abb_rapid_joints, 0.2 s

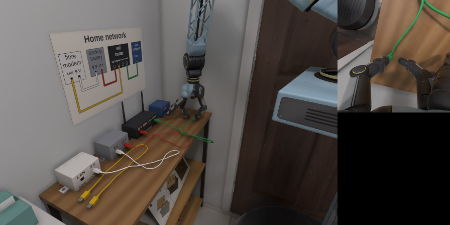R joints -11 47 -14 119 34 18 -65, 606 -12 35, -1 0 -100, 84 55 -1, 22, tips 0 -24 176, 30 125 157, 0 22 179, -30 125 157. Torso joints 552. Camera 54 731 483, 63 -65 -43, -72 -69 -2
MoveAbsJ [-10.6,47.1,-13.9,119.1,34.2,18.1,-65.0], vmax, fine, tool0;
g_MoveTo 22.3;
Set_thumb [0.0,-23.6,175.8];
Set_index [30.3,125.0,156.7];
Set_middle [0.0,22.0,178.5];
Set_ring [-30.3,124.7,157.0];
Set_torso [551.8];

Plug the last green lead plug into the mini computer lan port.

MoveAbsJ [-10.8,47.4,-14.0,118.5,34.1,18.4,-64.7], vmax, fine, tool0;
g_MoveTo 22.5;
Set_thumb [0.0,-23.7,175.4];
Set_index [30.3,124.9,156.6];
Set_middle [0.0,22.1,178.5];
Set_ring [-30.3,125.8,156.5];
